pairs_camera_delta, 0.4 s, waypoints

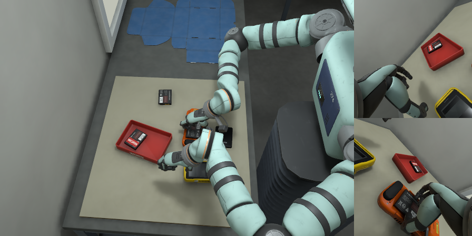R 63 44 1133, 2 58 81, -99 -12 11, 22, tips 13 15 90, 14 64 90, 5 37 62. L -7 158 970, 3 58 82, 100 4 -6, 43, tips 13 -1 99, 13 -77 100, 5 -37 62. Base. Camera 981, -3 -58 -81

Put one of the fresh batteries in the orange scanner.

R: position x=-1 y=-12 z=-16 rotation rx=+0.1 ry=+0.2 rz=-0.2 grip=+12 thumb thumb_x=+0 thumb_y=-9 thumb_z=+3 index index_x=-1 index_y=+11 index_z=+5 middle middle_x=+0 middle_y=+0 middle_z=-1 | L: position x=-1 y=+0 z=+0 grip=+1 thumb thumb_x=+0 thumb_y=+0 thumb_z=+0 index index_x=+0 index_y=+0 index_z=+0 middle middle_x=+0 middle_y=+0 middle_z=-1 | base forward=+0 left=+0 turn_left=+0.0
